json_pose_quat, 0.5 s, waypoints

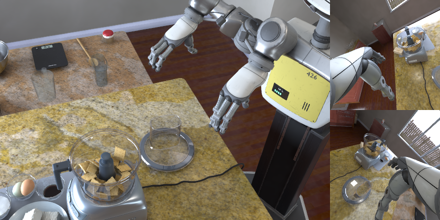R 415 -302 379, 0 0 -100, 98 -18 0, 104, tips 7 -30 121, 25 132 120, 7 134 120, -11 135 116. L 527 0 441, 0 0 -100, -100 0 0, 104, tips 9 10 133, 25 -112 135, 7 -113 135, -11 -113 131. Camera 1173 376 1157, -52 -49 -70, -72 70 4
{"right": {"position": [0.415, -0.302, 0.379], "rotation": [0.001, -0.767, -0.642, 0.000], "gripper": 0.104, "thumb": [0.007, -0.030, 0.121], "index": [0.025, 0.132, 0.120], "middle": [0.007, 0.134, 0.120], "ring": [-0.011, 0.135, 0.116]}, "left": {"position": [0.527, 0.000, 0.441], "rotation": [0.000, 0.707, -0.707, -0.001], "gripper": 0.104, "thumb": [0.009, 0.010, 0.133], "index": [0.025, -0.112, 0.135], "middle": [0.007, -0.113, 0.135], "ring": [-0.011, -0.113, 0.131]}}

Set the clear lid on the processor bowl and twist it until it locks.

{"right": {"position": [0.465, -0.286, 0.188], "rotation": [0.000, -0.854, -0.520, -0.001], "thumb": [0.007, -0.032, 0.119], "index": [0.025, 0.134, 0.120], "middle": [0.007, 0.135, 0.120], "ring": [-0.011, 0.134, 0.116]}, "left": {"rotation": [0.000, 0.707, -0.707, 0.000]}}
